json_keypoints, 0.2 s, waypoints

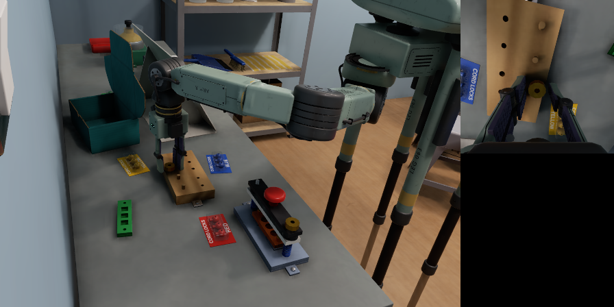R 724 -92 50, 0 -1 -100, 98 21 -1, 38. Base. Camera 920 764 611, -34 -79 -51, -93 35 7
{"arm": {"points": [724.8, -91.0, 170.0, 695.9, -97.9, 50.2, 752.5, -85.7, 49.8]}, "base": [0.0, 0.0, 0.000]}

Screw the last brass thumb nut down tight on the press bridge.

{"arm": {"points": [723.2, -91.8, 169.8, 714.2, -94.0, 49.8, 733.9, -89.8, 49.9]}, "base": [-0.5, 0.1, 0.000]}
